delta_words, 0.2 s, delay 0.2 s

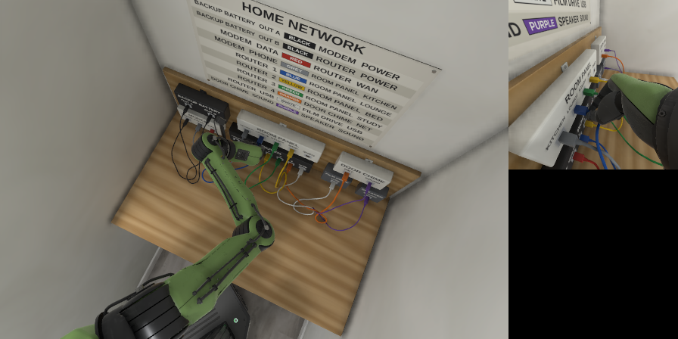R 4 1066 430, 24 83 51, 90 0 -43, 0, tips 15 40 125, 16 55 126, 7 44 65, -10 41 57. Base. Camera 2063, -1 95 31, 100 1 0

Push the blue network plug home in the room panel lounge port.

R up 1 away 4 tipleft 1t505539478i508463477m500501498r499501498 B500500500
